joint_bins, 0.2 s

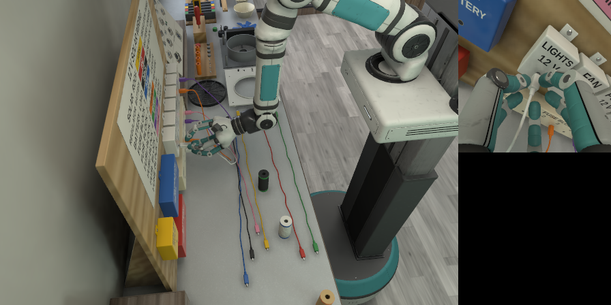R joints -3 55 123 2 -68 108, 661 19 249, 94 0 -35, -10 -95 -29, 31, tips 0 -22 146, 21 -7 147, 14 19 147, -15 20 147, -24 -8 147. Torso joints 922. Base. Camera 561 767 1059, -1 -65 -76, -100 8 -5

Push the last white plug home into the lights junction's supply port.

128 131 127 128 126 128 18 128 133 128 125 129 128 125 124 128 132 123 128 133 130 128 128 128 128 128
